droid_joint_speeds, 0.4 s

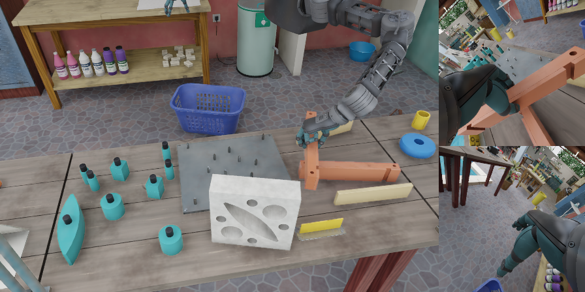R joints 10 138 -45 124 -35 10 157, 389 -514 1064, 0 0 -100, 100 0 0, 96, tips 15 -12 123, 21 106 124, 4 106 125, -13 107 122. L joints 71 102 -88 78 135 -61 -77, 376 665 989, 0 0 -100, -80 61 0, 28, tips 14 -23 124, 24 -66 125, 6 -66 125, -10 -42 56. Torso joints 387. Base. Camera 1009 1282 1721, -32 -68 -66, -90 44 -2

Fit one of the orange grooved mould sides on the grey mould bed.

[0.00, 0.00, 0.00, 0.00, 0.00, 0.00, 0.00, 0.00, 0.000, 0.000, 0.000, 0.000, 0.000, 0.000, 0.000, 0.000, 0.000, 0.000, 0.000, 0.000, -0.11, -0.03, 0.14, 0.15, -0.33, 0.47, 0.88, 0.86, 0.000, 0.000, 0.000, 0.000, 0.000, 0.000, 0.000, 0.000, 0.000, 0.000, 0.000, 0.000, 0.000, 0.000, 0.000, 0.000]
